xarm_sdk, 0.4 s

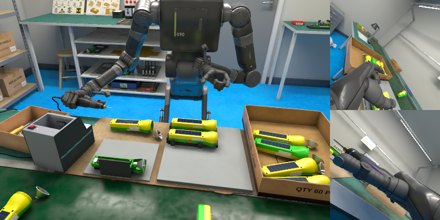R 379 -503 783, 84 -16 -52, 53 -1 85, 14, tips 122 5 20, 20 37 83, 5 31 82, -13 39 82, -27 34 81. L 336 115 932, 97 -23 -5, -23 -97 1, 55, tips 15 1 124, 15 -94 125, 6 -44 74, -10 -40 66, -22 -39 59. Camera 1252 2 1322, -86 -9 -50, -10 99 1
right.set_servo_cartesian([379.5, -503.2, 782.6, 121.7, 4.2, 81.7])
right.set_gripper_position(122)
right.move_thumb(122.3, 5.2, 20.2)
right.move_index(20.0, 36.6, 82.8)
right.move_middle(5.3, 31.3, 81.9)
right.move_ring(-13.2, 38.5, 82.1)
right.move_little(-26.8, 34.2, 81.5)
left.set_servo_cartesian([335.8, 115.1, 931.9, 164.5, -87.0, 2.0])
left.set_gripper_position(485)
left.move_thumb(14.9, 0.6, 124.4)
left.move_index(14.9, -94.5, 125.5)
left.move_middle(6.4, -43.9, 73.7)
left.move_ring(-9.7, -40.2, 65.7)
left.move_little(-21.6, -38.7, 59.4)

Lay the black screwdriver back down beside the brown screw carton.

right.set_servo_cartesian([422.7, -504.1, 764.1, 122.3, 4.2, 81.5])
right.set_gripper_position(112)
right.move_thumb(122.3, 5.1, 20.4)
right.move_index(19.9, 35.1, 76.7)
right.move_middle(5.3, 29.8, 77.0)
right.move_ring(-13.6, 40.3, 77.1)
right.move_little(-27.4, 32.1, 76.9)
left.set_servo_cartesian([336.0, 115.5, 932.0, 162.9, -87.0, 3.6])
left.set_gripper_position(481)
left.move_thumb(15.0, 1.1, 124.8)
left.move_index(15.0, -93.9, 125.5)
left.move_middle(6.5, -43.9, 73.8)
left.move_ring(-9.8, -40.1, 65.5)
left.move_little(-21.4, -38.6, 59.3)
